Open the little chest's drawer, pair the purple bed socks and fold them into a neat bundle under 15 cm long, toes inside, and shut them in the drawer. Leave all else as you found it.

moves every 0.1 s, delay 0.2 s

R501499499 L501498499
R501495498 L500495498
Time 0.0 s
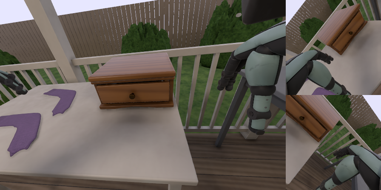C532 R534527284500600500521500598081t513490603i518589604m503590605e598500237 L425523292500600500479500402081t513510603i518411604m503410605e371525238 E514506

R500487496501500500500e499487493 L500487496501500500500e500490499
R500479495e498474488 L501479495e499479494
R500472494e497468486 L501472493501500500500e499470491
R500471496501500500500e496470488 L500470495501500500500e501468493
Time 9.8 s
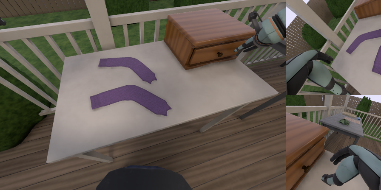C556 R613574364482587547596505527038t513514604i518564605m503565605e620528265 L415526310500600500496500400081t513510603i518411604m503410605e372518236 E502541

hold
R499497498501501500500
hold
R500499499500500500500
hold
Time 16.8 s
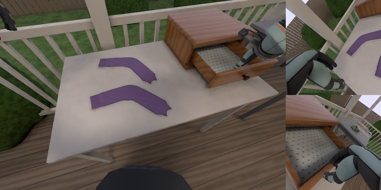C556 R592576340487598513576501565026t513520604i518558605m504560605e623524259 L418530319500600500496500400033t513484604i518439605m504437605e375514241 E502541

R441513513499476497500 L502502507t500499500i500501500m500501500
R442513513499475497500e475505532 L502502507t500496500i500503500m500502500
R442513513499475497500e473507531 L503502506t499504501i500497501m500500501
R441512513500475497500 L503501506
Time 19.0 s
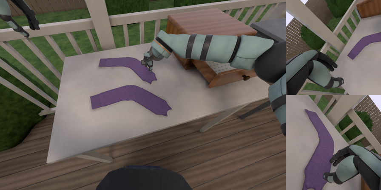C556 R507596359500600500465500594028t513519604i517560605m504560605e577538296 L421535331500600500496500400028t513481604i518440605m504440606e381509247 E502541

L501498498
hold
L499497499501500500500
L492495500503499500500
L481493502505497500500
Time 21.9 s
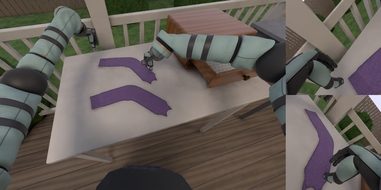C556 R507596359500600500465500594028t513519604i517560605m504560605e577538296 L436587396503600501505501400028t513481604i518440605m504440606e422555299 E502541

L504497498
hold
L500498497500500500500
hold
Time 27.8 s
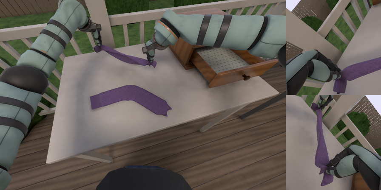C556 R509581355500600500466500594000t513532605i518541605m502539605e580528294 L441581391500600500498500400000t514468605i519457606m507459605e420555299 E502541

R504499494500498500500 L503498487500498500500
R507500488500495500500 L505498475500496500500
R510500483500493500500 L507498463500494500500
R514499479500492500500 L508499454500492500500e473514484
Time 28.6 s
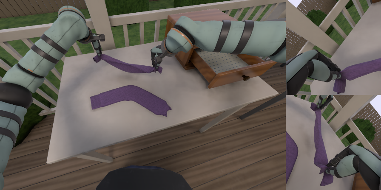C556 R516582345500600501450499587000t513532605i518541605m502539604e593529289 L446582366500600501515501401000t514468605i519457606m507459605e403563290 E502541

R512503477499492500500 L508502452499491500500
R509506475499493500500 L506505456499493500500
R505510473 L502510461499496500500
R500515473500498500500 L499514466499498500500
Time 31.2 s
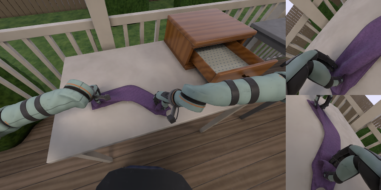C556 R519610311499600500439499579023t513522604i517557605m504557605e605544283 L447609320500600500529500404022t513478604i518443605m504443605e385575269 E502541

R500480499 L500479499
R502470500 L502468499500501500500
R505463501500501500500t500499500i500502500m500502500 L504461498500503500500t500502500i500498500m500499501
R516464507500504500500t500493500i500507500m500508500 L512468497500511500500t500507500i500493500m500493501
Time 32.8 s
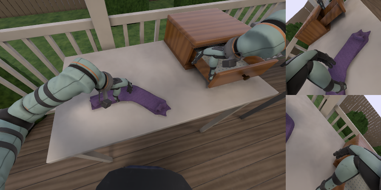C556 R559574332500600500464500593081t512490603i518588604m504590605e622523259 L483594314498600499425498434050t513492604i518429605m504429605e401580281 E502541

L530499494500528500500
L530500493500528500500e530506512
L530500493500528500500e532506511
L531499494500528500500e533502512
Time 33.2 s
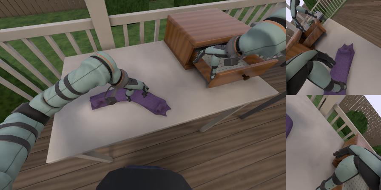C556 R560574332500600500464500593081t512490603i518588604m504590605e622523259 L497595312497600499404497472050t513492604i518429605m504429605e413582287 E502541

R499498499 L531499494500528500500
L530500494500528500500
L530500494500528500500
L527499494500526499500
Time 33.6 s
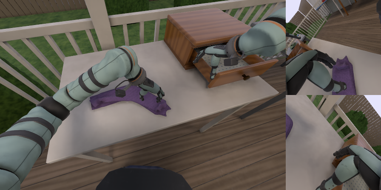C556 R560574332500600500464500593081t512490603i518588604m504590605e622523259 L511595309496600500401496516050t513492604i518429605m504429605e428581293 E502541

L524499494500523499500
L521499495501520500500
L518499495501517500500e528495501
L511499496500511500500e519499500
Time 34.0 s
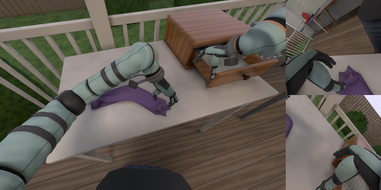C556 R559574332500600500464500593081t512490603i518588604m504590605e622523259 L522595307497600501413496550050t513492604i518429605m504429605e442577296 E502541

L503498498e507500500
hold
hold
hold
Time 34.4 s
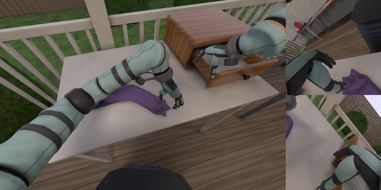C556 R559574332500600500464500593081t512490603i518588604m504590605e622523259 L525595306497600501419496558050t513492604i518429605m504429605e447576296 E502541

hold
hold
R498498499 L498499500
R497498499
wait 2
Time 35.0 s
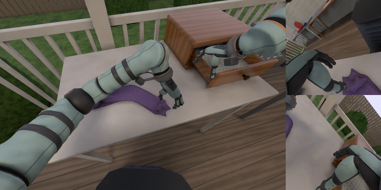C556 R559574332500600500464500593081t512490603i518588604m504590605e622523259 L525596307497600501419496558050t513492604i518429605m504429605e447576296 E502541

L498507499
L497516500
L496520501
L497521500
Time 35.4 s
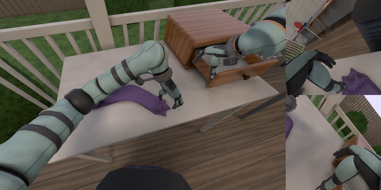C556 R559574332500600500464500593081t512490603i518588604m504590605e622523259 L525598307497600502419496558050t513492604i518429605m504429605e446579295 E502541

L498519500
L498515500
L499513499
L499511499t500497500i500503500m500503500
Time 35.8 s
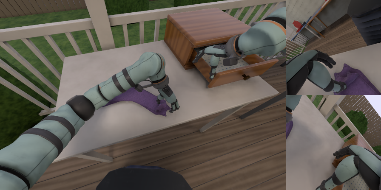C556 R559574332500600500464500593081t512490603i518588604m504590605e622523259 L524607307497600501419497558050t513492604i518429605m504429605e446584292 E502541

L498506499t500494500i500505500m500505500
L497501500m500505500
L496500501500500499500i500505500m500505500
R499499499 L496500502t501495500i500505500m500505500
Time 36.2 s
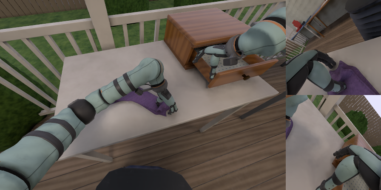C556 R559574332500600500464500593081t512490603i518588604m504590605e622523259 L524611308497600502419496558044t512490604i518433605m504433605e445586291 E502541

L496500501t501496500i500505500m500505500
L496500501t500496500i500506500m500505500
L496500501t500496500i500505500m500505500
L496500501499500499500t501496500i500506500m500505500
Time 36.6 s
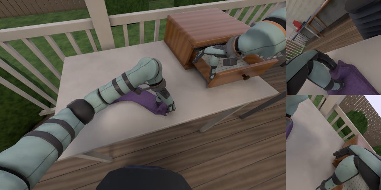C556 R559574332500600500464500593081t512490603i518588604m504590605e622523259 L522611308497600502419497558035t512486604i518438605m504438605e444586291 E502541

L496500502t501496500i500506500m500505500
L496500502t501496500i500506500m500505500
L496500501500500499500t500497501i500506500m500505500
L496500501t500497501i500506500m500505500
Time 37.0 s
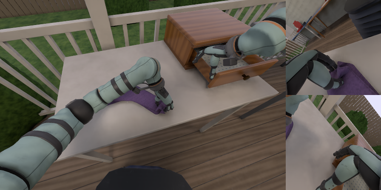C556 R559574332500600500464500593081t512490603i518588604m504590605e622523259 L521611309498600501419498558023t512481604i518446606m504444605e444586291 E502541

L496500501t500497501i500506500m500506500
L496500502499500499500t500496500i500507500m500506500
L496500502t501495500i500507500m500506500
L496501501t500495500i500507499m500506500
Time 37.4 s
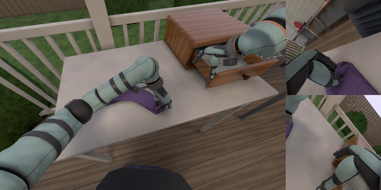C556 R559574332500600500464500593081t512490603i518588604m504590605e622523260 L520611310499600501419498558012t512476605i518452606m504451606e443586291 E502541

L496501501t500496500i500507497m500506499
L496500501t500495500i500506498m500506499
Lt501495500i500501500m500507499
L497499501500499499500t501494498i499504498m500503498
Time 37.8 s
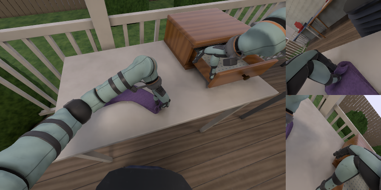C556 R559574332500600500464500593081t512490603i518588604m504590605e622523260 L519611311499600500419499558002t512471605i518457606m504456606e442586291 E502541

L494489503500497499500t502483494i498513495m500508496
L490478505500495500500t503473488i497519491m501511494
L486467508500492500500t504470486i496518490m501511494e488486507
L480462510500489500500i495516491
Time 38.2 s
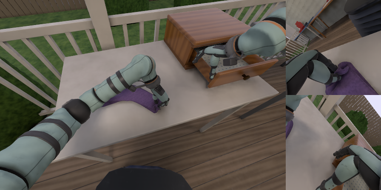C556 R559574332500600500464500593081t512490603i518588604m504590605e622523259 L517608312500600500417500556000t512471605i520461605m503459606e439583292 E502541

L471465513500486500500i496518490m502510494
L463471517500484500500
L457478520499483500500
L453483520499482500500e465493493
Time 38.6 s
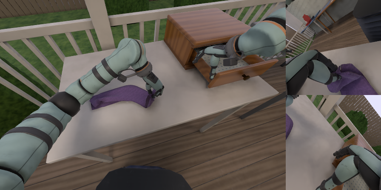C556 R559574332500600500464500593081t512490603i518588604m504590605e622523259 L507593318500600501408500539000t512470605i518460605m503459606e427576295 E502541

L453487518500482500500
L455491515500482500500
L457498510500482500500
L459505504500482500500
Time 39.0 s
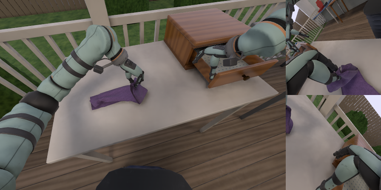C556 R559574332500600500464500593081t512490603i518588604m504590605e622523259 L487587327500600500401500513000t511470605i518460605m502460605e411574290 E502541

L462512498500482501500e471512476
L464518494500482501500
L466521492500483500500
L470522491500485500500
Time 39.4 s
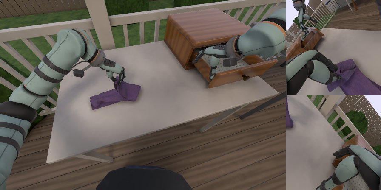C556 R559574332500600500464500593081t512490603i518588604m504590605e622523259 L470591328500600500401500484000t511470605i518460605m502460605e397578279 E502541

L479522493500489501500
L488520496500494501500
L494519497
L497517498i497518491
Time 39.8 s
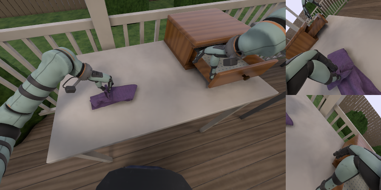C556 R559574332500600500464500593081t512490603i518588604m504590605e622523259 L458602325500600500406500465000t511470605i518460605m502460605e390583268 E502541

L499509498500500500500t504479492i498510495m502503497
L500500499t503496498i500493501m501491500
L500496499t502507500i500484501m501489500
Lt502511500i499483501m500485500
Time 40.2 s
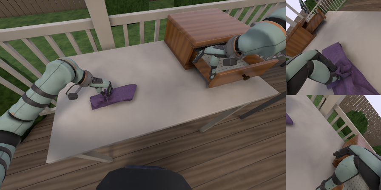C556 R559574332500600500464500593081t512490603i518588604m504590605e622523259 L457607325500600500407500464000t511469604i518458605m503457605e390586266 E502541

Lt501512501i499486499m500488500
L500498499t500506500i500494499m500493500
Lt500501500i500499500m500498500
Li500501500
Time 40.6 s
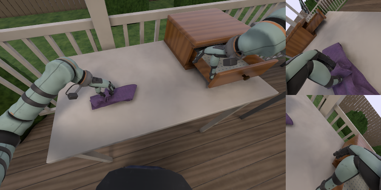C556 R559574332500600500464500593081t512490603i518588604m504590605e622523259 L457606325500600500407500464024t513479605i517442605m503443605e390585266 E502541

hold
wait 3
L500489499e502498504
L500478499
L503470500
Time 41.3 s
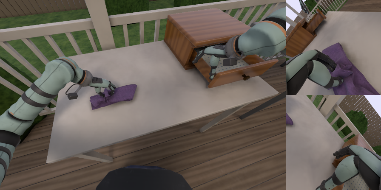C556 R559574332500600500464500593081t512490603i518588604m504590605e622523259 L457605325500600500407500464024t513479604i518442605m503442605e390585267 E502541

L507467502t500503500i500497500m500497500
L519476507t500509500i500491500m500492500
L531490512t500511500i500490500m500490500
L537499514t500508500i500492500e531505525
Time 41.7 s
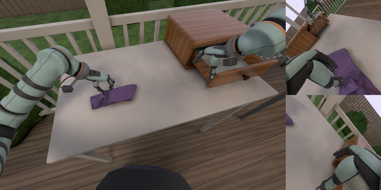C556 R559574332500600500464500593081t512490603i518588604m504590605e622523259 L460594326500600500407500464027t513480604i518441605m503440605e391578274 E502541

L537502513e532508522
L531502510e527506516
L521501506501499500500
L511500502
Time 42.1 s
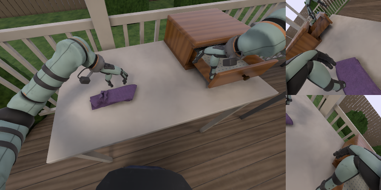C556 R559574332500600500464500593081t512490603i518588604m504590605e622523259 L475594332499600499407499464045t513489605i518432605m503432605e403579283 E502541

hold
hold
L499498500500500499500
hold
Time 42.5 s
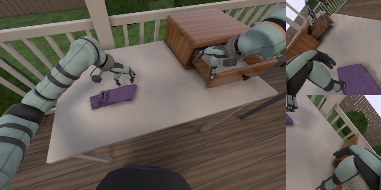C556 R559574332500600500464500593081t512490603i518588604m504590605e622523259 L480594333499600500407499464046t513490605i518431605m503431605e406579285 E502541

hold
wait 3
L501500499
L506507500
L512515501
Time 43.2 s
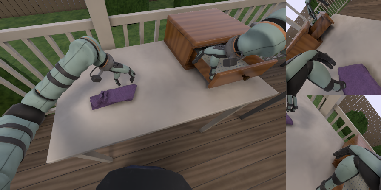C556 R559574332500600500464500593081t512490603i518588604m504590605e622523259 L480594333500600500407500464046t513490605i518431605m503431605e406580285 E502541

L516520502
L518522502
L513521501
L507518500
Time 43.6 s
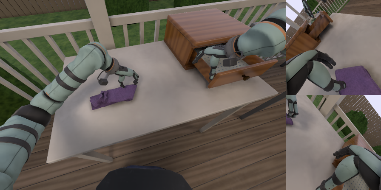C556 R559574332500600500464500593081t512490603i518588604m504590605e622523259 L486602334500600500407500464046t513490605i518431605m503431605e412585285 E502541

L502515500
L500513499t500496500i500503500m500503500
L498507498t500494500i500505500m500505500
L497503498i500505500m500505500
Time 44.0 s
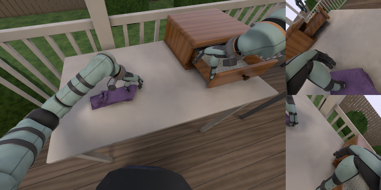C556 R559574332500600500464500593081t512490603i518588604m504590605e622523259 L489610335500600500407500464046t513490605i518431605m503431605e414589283 E502541

L496503499i500505500m500505500
L496503499t501495500i500505500m500505500
L496503499i500505500m500505500
L496503498t500496500i500505500m500505500
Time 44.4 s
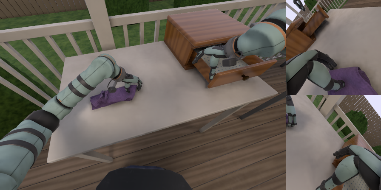C555 R559574332500600500464500593081t512490603i518588604m504590605e622523260 L487611335499600500407499464034t512485604i518438605m503438605e413589283 E502541

L496502498t500496500i500504500m500505500
L496502498i500505500m500505500
L495502498t500497500i500505500m500506499
L495502498t500497501i500505500m500506500
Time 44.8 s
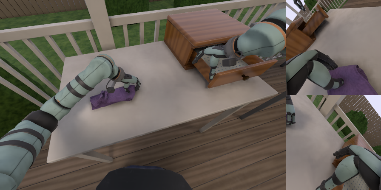C556 R559574332500600500464500593081t512490603i518588604m504590605e622523260 L486611334500600500407499464024t512481604i518444605m503444606e412589282 E502541

L496502498t500498501i500505500m500505500e500506496
L496502498t500498501i500505500m500505500
L495502498t500497501i500505500m500506500
L495502498t500496500i500506499m500506499
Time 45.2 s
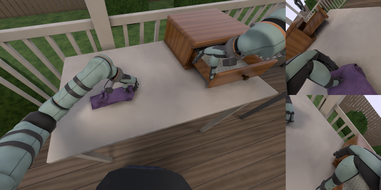C556 R559574332500600500464500593081t512490603i518588604m504590605e622523260 L485610334500600500407500464015t512477604i518449606m503449606e411589281 E502541

L495502498t500496500i500506500m500507499
L495502498t500496500i500505500m500507499
L497502498t500496500i500506499m501507499
L498501498t500496500i500507498m501502499
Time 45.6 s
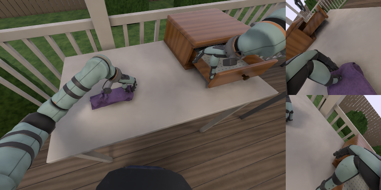C556 R559574332500600500464500593081t512490603i518588604m504590605e622523260 L484610333500600500407500464006t513472604i518454606m503453606e410589281 E502541

L496492497t500498500i500505499m501504498
L493482497t501489496i499507497m500507496
L490472496t502479492i498513494m500510495
L488467494t503473487i498518491m501511494
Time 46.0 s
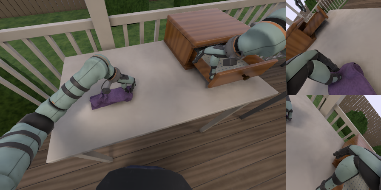C556 R559574332500600500464500593081t512490603i518588604m504590605e622523259 L482608332500600500407500464002t513471605i518458605m504455606e408587281 E502541

L481470492
L474476490i496517491
L467486487t503473487m501510495e476493486
L462494486500501500500i498518491e474498479
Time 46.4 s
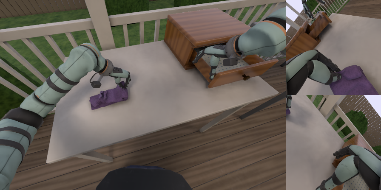C556 R559574332500600500464500593081t512490603i518588604m504590605e622523259 L476596330500600500407500464000t513470604i518459605m504458605e399579280 E502541

L460498485m500511495e474498476
L461499485e475496474
L462500485e477496474
L465502486499501500500t503472487e480497475
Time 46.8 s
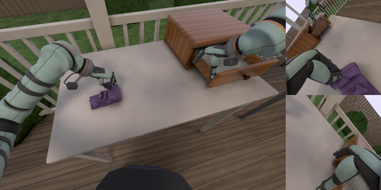C556 R559574332500600500464500593081t512490603i518588604m504590605e622523259 L460593324500600501407501464000t513470604i518459605m505458606e387578269 E502541

L474508489e488502480
L483513494i498519490m499511494
L490517496500500501500
L494518497
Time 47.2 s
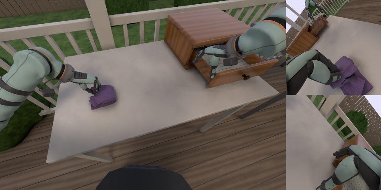C556 R559574332500600500464500593081t512490603i518588604m504590605e622523259 L446596319501600500406501465000t513470605i517459605m505458606e381579259 E502541

L496517497
L497515498
L497508498t502480492i499510495m501504497
L496501497t501497498i500493501m501491500
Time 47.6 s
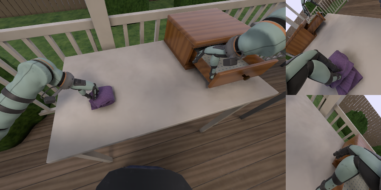C556 R559574332500600500464500593081t512490603i518588604m504590605e622523259 L443604318500600500406500465000t513470605i518459605m503459606e381583255 E502541

L496497497t500509500i500483501m501487500
L497496498t499512500i499483501m501483500
L497496498t499513501i499486499m500487500
L496497498t500506500i499494499m500494499
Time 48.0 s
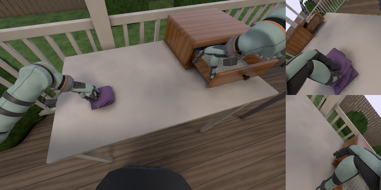C556 R559574332500600500464500593081t512490603i518588604m504590605e622523259 L442605318500600500406500465017t513475604i518446606m504446606e380582254 E502541

hold
hold
hold
hold
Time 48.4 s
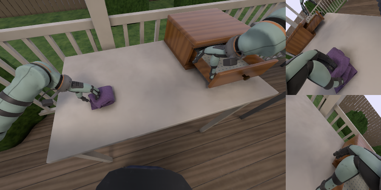C556 R559574332500600500464500593081t512490603i518588604m504590605e622523259 L441605317500600500406500465028t513481604i517440605m504440605e380582254 E502541

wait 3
L501498498
hold
L500499499
hold
hold
R488500498 L499488498
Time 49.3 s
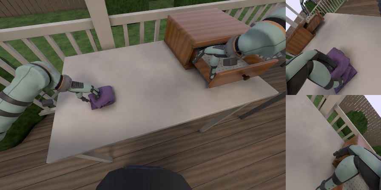C556 R559574332500600500464500593081t512490603i518588604m504590605e622523259 L441605317500600500406500465028t513481604i517440605m504440605e380582253 E502541

R474502496 L498476498e497488506
R464504495 L493468497500498500500e494483504
R458506494501500501500 L487466495500495500500
R454506493 L477474492500490500500
